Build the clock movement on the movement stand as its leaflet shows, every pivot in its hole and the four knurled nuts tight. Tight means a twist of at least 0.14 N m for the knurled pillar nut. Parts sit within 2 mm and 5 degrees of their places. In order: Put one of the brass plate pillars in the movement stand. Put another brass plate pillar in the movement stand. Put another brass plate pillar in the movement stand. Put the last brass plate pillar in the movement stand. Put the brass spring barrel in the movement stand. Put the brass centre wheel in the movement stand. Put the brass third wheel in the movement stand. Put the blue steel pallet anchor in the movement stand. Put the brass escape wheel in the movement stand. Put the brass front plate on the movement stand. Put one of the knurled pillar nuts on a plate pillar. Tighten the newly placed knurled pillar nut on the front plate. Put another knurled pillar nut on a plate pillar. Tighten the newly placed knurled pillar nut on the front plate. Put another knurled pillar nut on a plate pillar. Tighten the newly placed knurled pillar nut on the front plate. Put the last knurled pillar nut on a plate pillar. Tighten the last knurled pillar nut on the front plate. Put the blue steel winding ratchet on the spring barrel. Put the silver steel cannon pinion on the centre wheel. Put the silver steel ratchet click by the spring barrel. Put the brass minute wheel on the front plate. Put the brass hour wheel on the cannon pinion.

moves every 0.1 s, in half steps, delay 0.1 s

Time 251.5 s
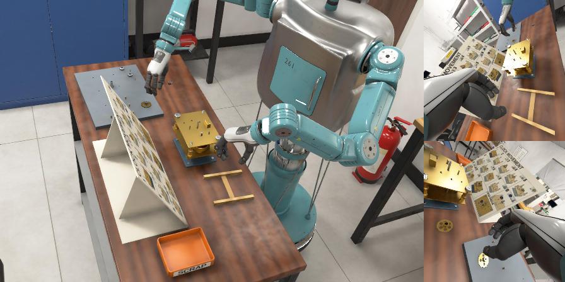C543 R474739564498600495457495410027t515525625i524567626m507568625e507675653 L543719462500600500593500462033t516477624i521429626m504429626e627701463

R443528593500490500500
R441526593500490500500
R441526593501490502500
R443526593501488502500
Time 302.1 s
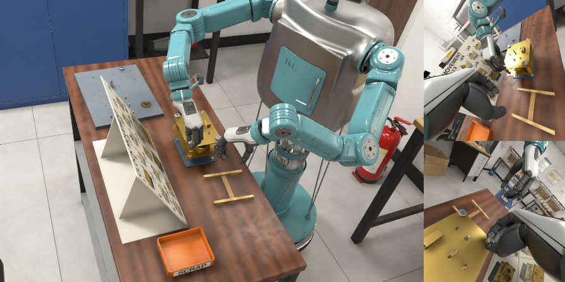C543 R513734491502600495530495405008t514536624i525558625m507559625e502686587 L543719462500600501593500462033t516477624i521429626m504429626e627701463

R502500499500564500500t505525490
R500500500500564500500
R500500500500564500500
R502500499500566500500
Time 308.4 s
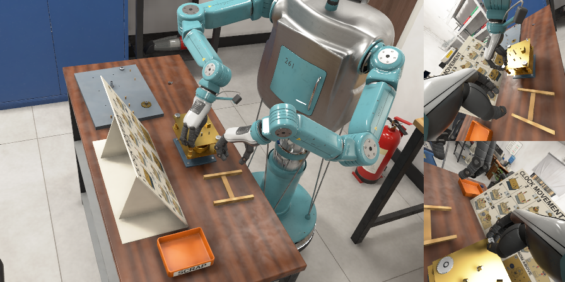C543 R514734491497600495443494418007t511536623i524556625m505559625e503681583 L543719462500600500593500463033t516477624i521429626m504429626e627701463

Rt500501500i501500500m501500500
Rt500499500i501501500m501501500
R498500501t500499500i500502500m500501500
Rt501498500i500502500m500502500
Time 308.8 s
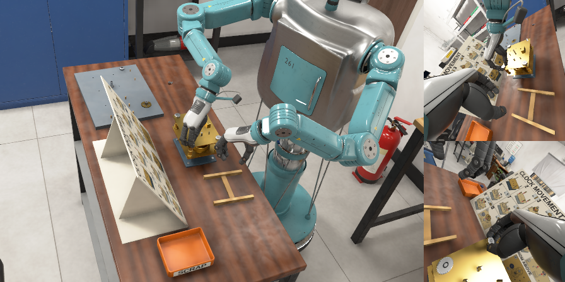C543 R513734491497600495443494418011t511534624i525559625m506561626e503681583 L543719462500600500593500462033t516477624i521429626m504429626e627701463

Rt501498500i500502500m500503500
Rt502493500i500507500m500506499
Rt504492501i500508500
Ri499506500m500503500
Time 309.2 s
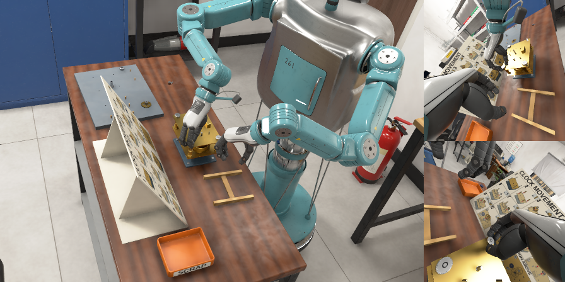C543 R513734491497600495443495418022t513528624i525565625m506566625e503681583 L543719462500600500593500462033t516477624i521429626m504429626e627701463

Rt503496501i499502500
Rt503497500
Ri499499500
Rt502498500
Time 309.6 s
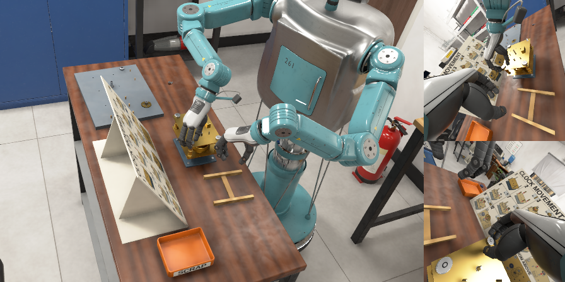C543 R513734491497600495443495418027t516525624i524567625m506567625e503681583 L543719462500600500593500462033t516477624i521429626m504429626e627701463

Rt501499501
Rt500500501
R500492500
R499478503
R487460521500498500500t499500500i500501500m500501500
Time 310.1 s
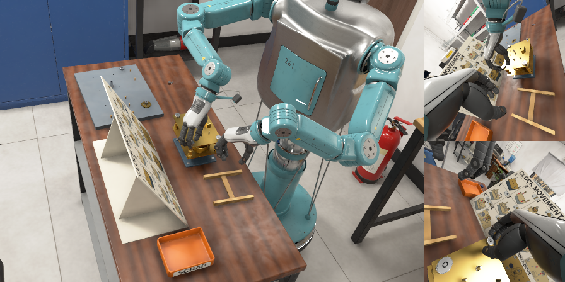C543 R513732492497600495443495418027t516525625i524567625m506567625e503680583 L543719462500600500593500462033t516477624i521429626m504429626e627701463

R470452549500496500500t499501500
R455462575500494500500
R447486591500492500500e473484602
R442508597502490499500
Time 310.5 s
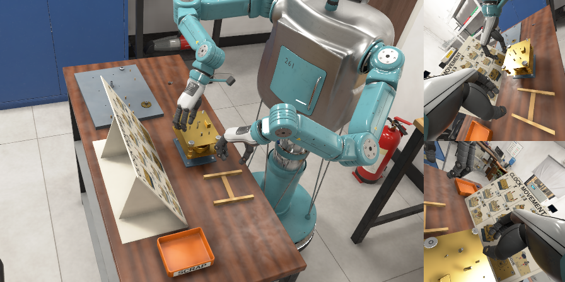C543 R503725508497600495448494415027t515526625i524568625m506568626e497676599 L543719462500600501593500462033t516477624i521429626m504429626e627701463

R442518597502490499500
R442522597502490499500
R442522597500492500500
R442524597500492500500
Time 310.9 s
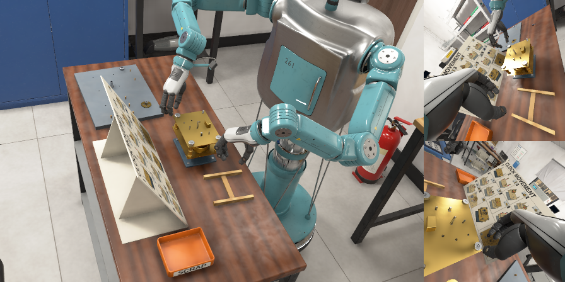C543 R492729526497600495453495412027t515526625i524568625m506568626e497677623 L543719462500600501593500462033t516477624i521429626m504429626e627701463

R444524596500490500500
R442524595502490499500
R442522595502492499500
R442522597500492500500
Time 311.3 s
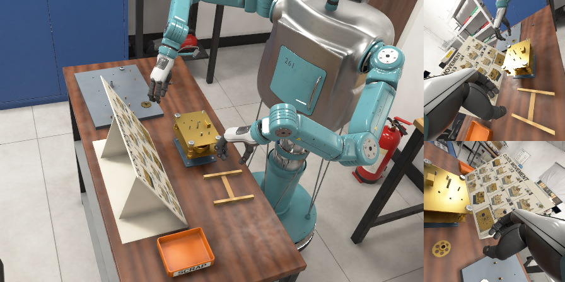C543 R479735549498600495460495409027t515526625i524568625m506568626e501676642 L543719462500600501593500462033t516477624i521429626m504429626e627701463

R442524597500492500500
R442524597500492500500
R442522595500490500500
R442522595500490500500
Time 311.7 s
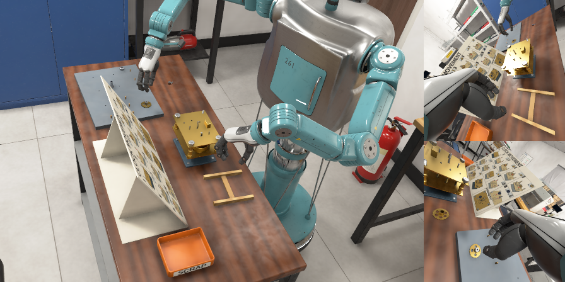C543 R468739567498600495465494407027t515526625i524568625m506568626e507675654 L543719462500600500593500462033t516477624i521429626m504429626e627701463

R442522597502490499500
R442524597502490499500
R444522594501490502500
R444522596501490502500
